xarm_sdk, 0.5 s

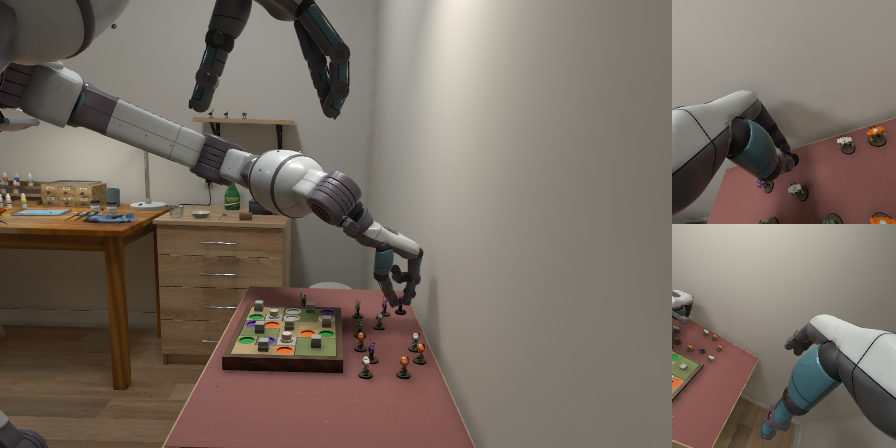R 653 -234 1214, 0 0 -100, 100 0 0, 119, tips 21 -14 152, 30 130 154, 6 130 155. L 879 158 851, 13 3 -99, -96 -24 -13, 0, tips 21 -42 153, 25 -67 155, 9 -54 88. Base. Camera 726 -764 1181, 1 98 -19, 100 -1 3
right.set_servo_cartesian([652.8, -233.7, 1213.6, -179.9, 0.0, 90.0])
right.set_gripper_position(850)
right.move_thumb(21.3, -13.6, 151.9)
right.move_index(30.0, 129.6, 153.6)
right.move_middle(5.7, 130.3, 154.5)
left.set_servo_cartesian([878.9, 157.7, 850.6, -172.3, 0.0, -75.7])
left.set_gripper_position(0)
left.move_thumb(21.1, -42.1, 152.9)
left.move_index(24.6, -67.4, 155.3)
left.move_middle(8.9, -54.4, 88.2)
base.move(0.0, 0.0, 0.0)

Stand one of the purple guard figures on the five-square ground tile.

right.set_servo_cartesian([653.0, -233.7, 1214.2, -179.9, 0.0, 90.0])
left.set_servo_cartesian([879.2, 157.2, 876.2, -172.4, 0.1, -75.7])
left.move_thumb(21.5, -45.8, 151.9)
left.move_index(24.7, -63.7, 154.1)
left.move_middle(8.9, -54.4, 87.0)
base.move(-0.2, 0.0, 0.0)
